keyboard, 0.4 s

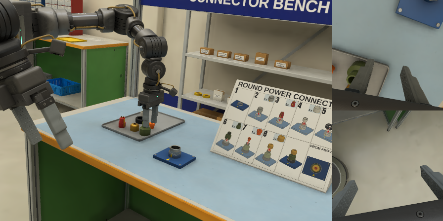R -183 247 540, 42 91 1, 66 -30 -69, 110. L -25 461 1227, 1 100 0, -51 0 -86, 47. Base. Camera 551, 3 32 95, 100 -8 0

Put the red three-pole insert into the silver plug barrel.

L> a72 w84 q45 x4
